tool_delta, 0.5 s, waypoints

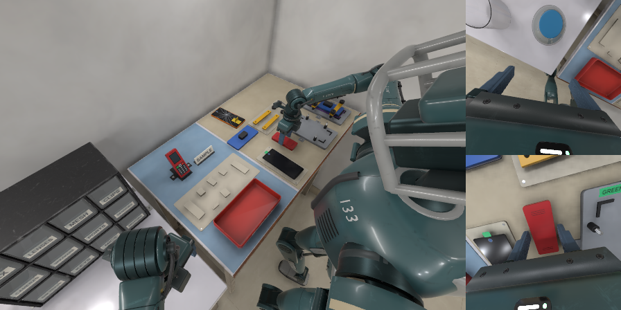R 231 689 654, -1 100 0, 66 0 75, 54. L -123 515 76, 0 100 -1, 44 1 90, 110. Base. Camera 715, 0 78 63, 100 0 0

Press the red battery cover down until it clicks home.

R499500495501500499474 L500500500 B500500500
